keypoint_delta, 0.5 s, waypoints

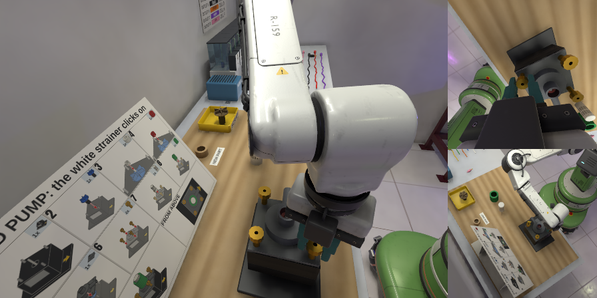R 112 354 179, 0 100 0, -84 0 54, 25. Base. Camera 494, -6 63 77, 100 10 0

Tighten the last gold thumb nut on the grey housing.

R500500500479501499520501501
